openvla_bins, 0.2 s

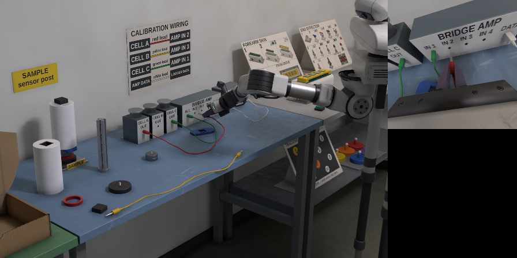R 58 -65 2665, -60 38 71, 67 -25 70, 12. Base. Camera 1759, 0 -94 -34

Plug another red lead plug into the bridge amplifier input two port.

127 128 129 128 128 128 1 128 128 128
